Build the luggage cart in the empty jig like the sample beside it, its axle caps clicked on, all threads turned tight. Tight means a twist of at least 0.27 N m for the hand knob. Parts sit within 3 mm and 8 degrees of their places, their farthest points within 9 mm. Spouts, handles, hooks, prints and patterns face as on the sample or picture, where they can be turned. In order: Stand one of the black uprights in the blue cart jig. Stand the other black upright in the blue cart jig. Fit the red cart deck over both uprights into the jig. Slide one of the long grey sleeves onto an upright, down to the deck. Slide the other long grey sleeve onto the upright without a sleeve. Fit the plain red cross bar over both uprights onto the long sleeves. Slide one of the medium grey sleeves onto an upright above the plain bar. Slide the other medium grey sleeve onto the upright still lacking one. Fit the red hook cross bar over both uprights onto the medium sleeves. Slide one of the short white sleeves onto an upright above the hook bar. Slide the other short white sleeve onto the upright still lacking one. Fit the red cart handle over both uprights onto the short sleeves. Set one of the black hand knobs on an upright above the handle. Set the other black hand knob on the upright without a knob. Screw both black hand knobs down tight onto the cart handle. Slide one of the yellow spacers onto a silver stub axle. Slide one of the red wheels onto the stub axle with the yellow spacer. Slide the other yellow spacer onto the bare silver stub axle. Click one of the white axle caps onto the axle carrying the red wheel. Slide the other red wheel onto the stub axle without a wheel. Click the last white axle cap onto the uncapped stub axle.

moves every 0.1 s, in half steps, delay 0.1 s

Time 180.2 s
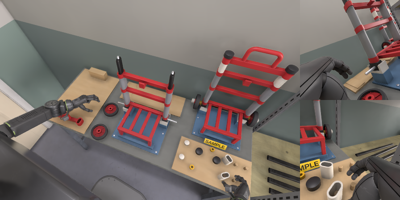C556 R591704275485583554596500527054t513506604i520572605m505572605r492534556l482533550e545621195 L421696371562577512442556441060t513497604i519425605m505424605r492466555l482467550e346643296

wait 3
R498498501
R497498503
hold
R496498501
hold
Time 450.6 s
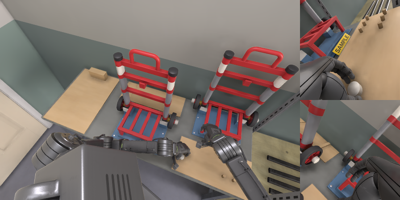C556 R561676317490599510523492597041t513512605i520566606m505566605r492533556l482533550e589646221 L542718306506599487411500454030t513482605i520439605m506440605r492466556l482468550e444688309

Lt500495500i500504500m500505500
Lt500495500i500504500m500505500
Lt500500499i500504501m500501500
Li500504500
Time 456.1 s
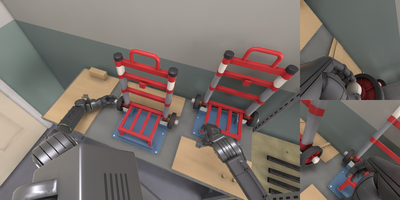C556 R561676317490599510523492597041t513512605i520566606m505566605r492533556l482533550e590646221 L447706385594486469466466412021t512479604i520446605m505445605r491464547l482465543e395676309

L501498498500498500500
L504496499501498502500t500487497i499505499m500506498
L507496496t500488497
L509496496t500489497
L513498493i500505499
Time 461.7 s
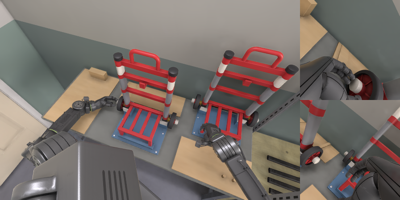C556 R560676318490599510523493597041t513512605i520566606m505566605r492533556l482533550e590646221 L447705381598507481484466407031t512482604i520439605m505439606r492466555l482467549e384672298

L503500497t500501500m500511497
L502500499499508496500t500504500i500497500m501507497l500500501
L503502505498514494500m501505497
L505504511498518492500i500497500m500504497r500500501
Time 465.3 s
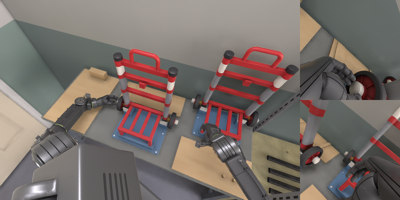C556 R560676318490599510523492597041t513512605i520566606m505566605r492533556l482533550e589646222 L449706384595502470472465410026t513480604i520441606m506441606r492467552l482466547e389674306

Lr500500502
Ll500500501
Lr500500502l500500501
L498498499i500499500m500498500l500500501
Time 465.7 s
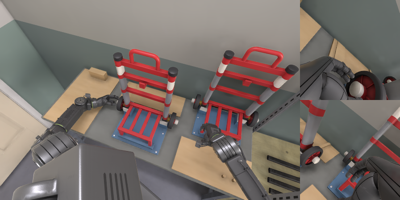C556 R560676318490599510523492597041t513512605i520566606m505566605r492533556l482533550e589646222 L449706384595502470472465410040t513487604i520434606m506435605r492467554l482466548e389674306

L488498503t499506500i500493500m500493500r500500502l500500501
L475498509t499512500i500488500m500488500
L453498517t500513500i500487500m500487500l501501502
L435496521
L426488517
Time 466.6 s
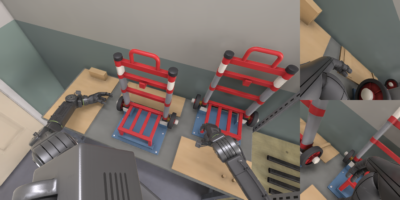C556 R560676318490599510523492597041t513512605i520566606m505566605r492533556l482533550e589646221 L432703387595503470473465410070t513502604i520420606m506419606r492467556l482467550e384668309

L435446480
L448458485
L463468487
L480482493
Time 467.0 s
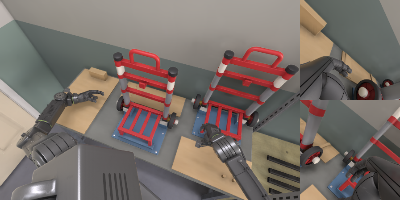C556 R560676318490599510523492597041t513512605i520566606m505566605r492533556l482533550e589646221 L422695385595503470473465410070t513502604i520420606m506419606r492467556l482467550e379664306

L490490494
hold
hold
hold
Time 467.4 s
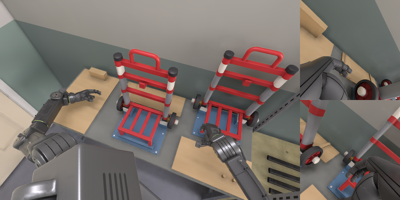C556 R560676318490599510523492597041t513512605i520566606m505566605r492533556l482533550e589646222 L420694384595503470472465410070t513502604i520420606m506419606r492467556l482467550e378663305

hold
hold
hold
hold
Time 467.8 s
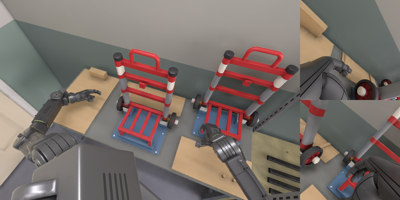C556 R560676318490599510523492597041t513512605i520566606m505566605r492533556l482533550e589646222 L420694384595502470472465410070t513502604i520420606m506419606r492467556l482467550e378663305

hold
L499498498
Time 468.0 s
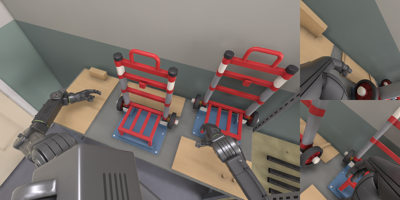C556 R560676318490599510523492597041t513512605i520566606m505566605r492533556l482533550e589646222 L420694384595502470472465410070t513502604i520420606m506419606r492467556l482467550e378663305

done
